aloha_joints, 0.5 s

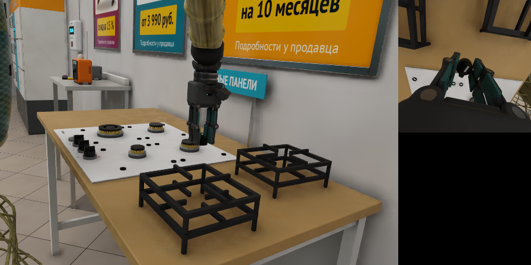R joints 126 44 41 117 -76 -60 -31, 657 -229 127, 0 -1 -100, -100 1 0, 31. Torso joints 658. Base. Camera 283 -965 344, 43 87 -24, 90 -43 7
[2.192, 0.765, 0.715, 2.039, -1.325, -1.052, -0.538, 0.27, 0.658, 0.000, 0.000, 0.000]

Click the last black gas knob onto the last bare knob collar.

[2.135, 0.617, 0.819, 2.191, -1.387, -1.003, -0.811, 0.00, 0.658, 0.000, 0.000, 0.000]
